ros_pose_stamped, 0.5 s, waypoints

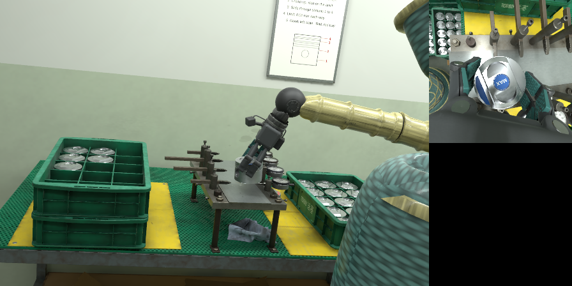R 664 -412 986, 40 16 -90, 47 -88 5, 83. Camera -37 742 1368, 57 -79 -23, -79 -60 11
pose: {position: {x: 0.6641, y: -0.4115, z: 0.9861}, orientation: {x: -0.944, y: -0.245, z: -0.221, w: 0.029}}
gripper: {position: 0.0833}

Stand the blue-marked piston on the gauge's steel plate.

pose: {position: {x: 0.6962, y: -0.4340, z: 0.9791}, orientation: {x: -0.939, y: -0.238, z: -0.240, w: 0.057}}
gripper: {position: 0.0735}
